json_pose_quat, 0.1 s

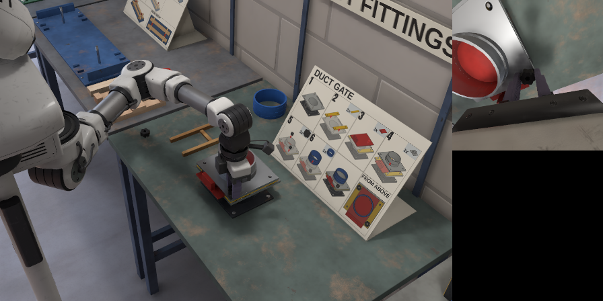R 620 -152 98, 0 0 -100, -23 -97 0, 28. Base. Camera 89 -928 1030, 42 64 -65, 84 -54 1
{"arm": {"position": [0.620, -0.152, 0.098], "rotation": [0.000, -0.993, 0.117, -0.002], "gripper": 0.028}, "base": [0.000, 0.000, 0.000]}

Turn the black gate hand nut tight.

{"arm": {"rotation": [0.000, -0.981, 0.192, -0.002], "gripper": 0.018}}
